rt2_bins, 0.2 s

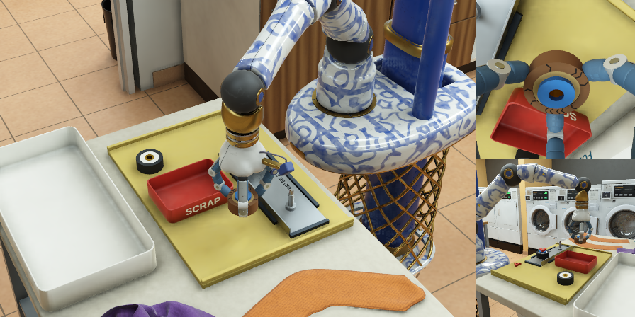R 543 276 92, -1 -1 -100, 100 -6 -1, 52, tips 0 -34 139, 30 17 140, -29 16 139. Camera 1166 1216 1107, -42 -65 -63, -84 55 0

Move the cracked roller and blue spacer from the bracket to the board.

0 138 127 104 128 128 128 189 128 128 128 128 128 128 128 128 128
